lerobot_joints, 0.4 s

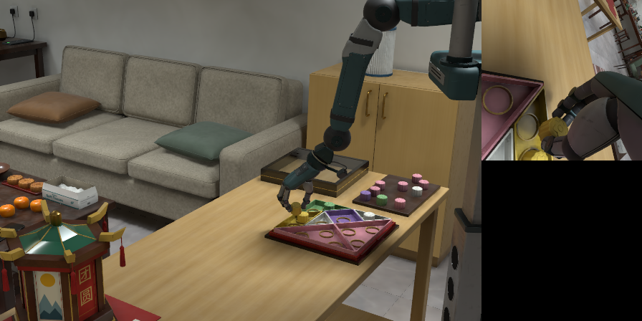R joints -85 84 86 -26 -24, 110 539 79, 25 -1 -97, -24 97 -7, 25, tips 16 26 125, 21 67 125, 4 66 126. Torso joints 917. Base. Camera -1663 601 834, 94 5 -33, 6 -100 1
{"j1.pos": -84.7, "j2.pos": 84.5, "j3.pos": 86.1, "j4.pos": -25.8, "j5.pos": -24.1, "grip.pos": 26, "thumb_x.pos": 15.8, "thumb_y.pos": 26.2, "thumb_z.pos": 124.6, "index_x.pos": 21.4, "index_y.pos": 66.8, "index_z.pos": 125.3, "middle_x.pos": 4.1, "middle_y.pos": 66.4, "middle_z.pos": 125.6, "t1.pos": 917.0, "forward.pos": 0.0, "left.pos": 0.0, "turn_left.pos": 0.0}

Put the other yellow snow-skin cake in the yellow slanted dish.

{"j1.pos": -85.7, "j2.pos": 86.1, "j3.pos": 84.2, "j4.pos": -25.6, "j5.pos": -24.1, "grip.pos": 25, "thumb_x.pos": 15.7, "thumb_y.pos": 27.4, "thumb_z.pos": 124.3, "index_x.pos": 21.4, "index_y.pos": 66.6, "index_z.pos": 125.1, "middle_x.pos": 4.1, "middle_y.pos": 65.8, "middle_z.pos": 125.5, "t1.pos": 917.1, "forward.pos": 0.0, "left.pos": 0.0, "turn_left.pos": 0.0}
